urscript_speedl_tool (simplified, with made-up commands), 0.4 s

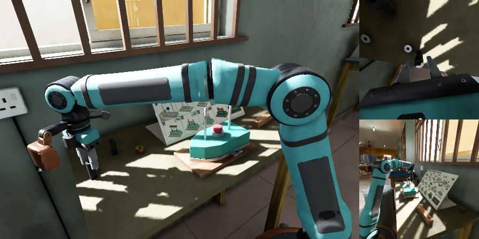R -301 384 498, 0 100 0, 85 0 -52, 39. Camera 448, -2 44 90, 100 5 0

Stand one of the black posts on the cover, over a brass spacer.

speedl(in_tool([0.001, 0.000, 0.010, 0.00, 0.00, 0.00]), a=5)
rq_move(164)
